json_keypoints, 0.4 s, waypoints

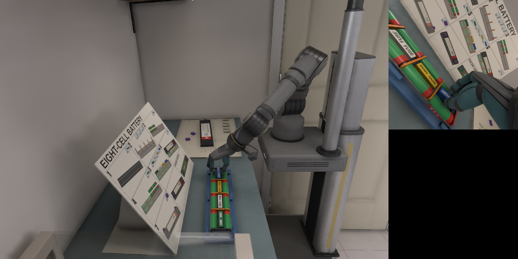R 375 343 905, 4 -17 -98, 100 0 4, 7, tips 13 30 105, 18 50 106, 4 51 105. Base. Camera 373 1068 1389, 10 -91 -41, -100 -8 -6
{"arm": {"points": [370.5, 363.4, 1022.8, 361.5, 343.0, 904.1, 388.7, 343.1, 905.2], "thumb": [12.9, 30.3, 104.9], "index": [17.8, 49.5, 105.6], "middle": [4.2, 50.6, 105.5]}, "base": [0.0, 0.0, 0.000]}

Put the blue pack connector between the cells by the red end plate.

{"arm": {"points": [369.7, 362.2, 1021.7, 357.7, 343.5, 902.6, 391.5, 343.5, 904.0], "thumb": [12.6, 26.1, 104.7], "index": [17.7, 53.5, 105.5], "middle": [4.2, 54.5, 105.7]}, "base": [-0.1, 0.0, 0.000]}
